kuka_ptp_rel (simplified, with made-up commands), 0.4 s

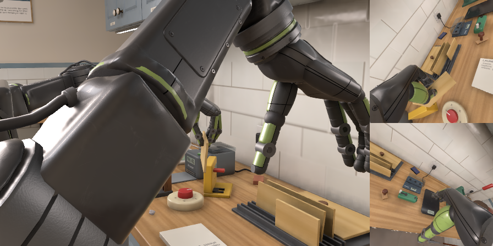R joints 103 84 -63 113 -98 99 -141, 395 -425 292, -1 0 -100, 97 -26 -1, 96, tips 15 -12 123, 21 106 124, 4 106 125, -13 107 122, -28 104 102. L joints 102 37 -89 93 86 -63 23, 554 90 195, 1 1 -100, -81 59 0, 0, tips 16 -40 124, 19 -55 126, 4 -53 125, -12 -51 121, -27 -49 109. Torso joints 437. Base. Camera 91 -719 406, 44 88 -17, 89 -45 -1

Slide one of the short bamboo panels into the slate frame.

R: PTP_REL {A1 -0.04, A2 0.02, A3 -0.03, A4 -0.04, A5 -0.02, A6 -0.07, A7 -0.04}
L: PTP_REL {A1 -1.75, A2 7.47, A3 3.78, A4 3.36, A5 8.48, A6 -1.03, A7 -17.12}
